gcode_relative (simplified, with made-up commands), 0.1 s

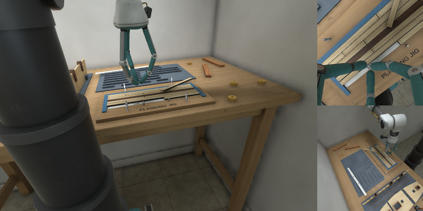R 221 -165 904, 8 0 -100, -94 -32 -7, 8, tips 0 -13 199, 7 5 199, -8 6 199. Base. Camera -242 -130 1070, 86 -17 -49, -23 -97 -6

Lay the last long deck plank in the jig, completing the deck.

G91 G1 X9.2 Y-18.9 Z0.2 A0.1 B1.2 C1.6 S30.7
